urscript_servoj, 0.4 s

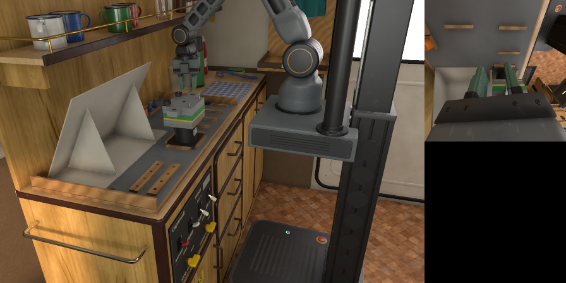R joints 1 24 112 -2 46 76, 477 -15 971, -2 -3 -100, -97 -25 3, 35. Torso joints 537. Base. Camera -80 1121 1341, 34 -83 -44, -93 -37 -2
servoj([0.0235, 0.4144, 1.9496, -0.0412, 0.7959, 1.3243])
rq_move(161)
set_torso([0.537])
set_base([0.000, 0.000, 0.0000])

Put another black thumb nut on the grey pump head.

servoj([0.2014, 0.5434, 1.8976, -0.1076, 0.7048, 0.6684])
set_base([0.000, 0.000, -0.0002])
